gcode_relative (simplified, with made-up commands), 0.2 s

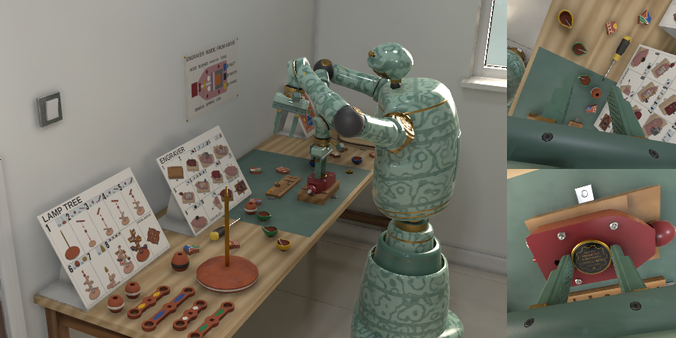R 365 -36 88, 1 0 -100, 27 96 0, 47. L 456 333 375, 20 18 -96, 98 -1 20, 43. Base. Camera 117 2371 1079, 20 -91 -38, -98 -21 1

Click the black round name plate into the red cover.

T1 G91 G1 X0.8 Y-0.2 Z-0.4 A0.0 B0.0 C0.0 S61.6
